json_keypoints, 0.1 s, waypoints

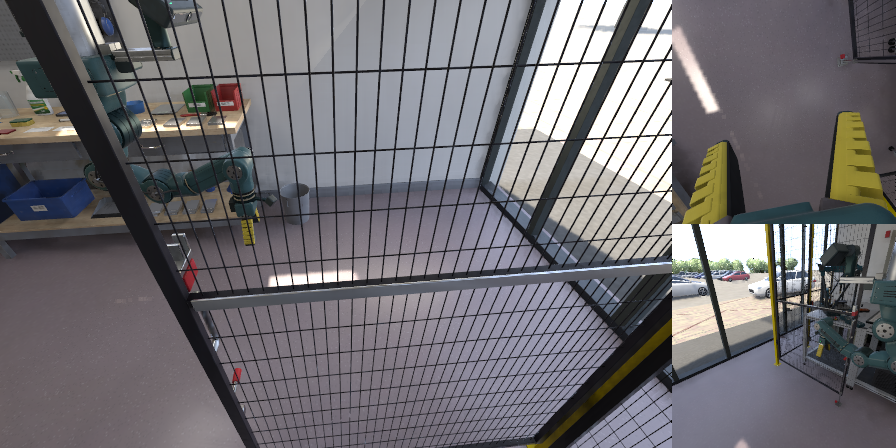R 341 -100 874, 0 0 -100, 0 -100 0, 92. Base. Camera 555 -893 1474, 6 80 -59, 100 -8 -2
{"arm": {"points": [341.5, -100.1, 993.9, 341.5, -44.2, 873.8, 341.5, -156.1, 873.9]}, "base": [0.0, 0.0, 0.000]}

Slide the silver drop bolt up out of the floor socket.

{"arm": {"points": [340.7, -110.1, 988.9, 340.6, -70.2, 868.9, 340.7, -150.0, 868.9]}, "base": [-0.2, 0.0, 0.000]}
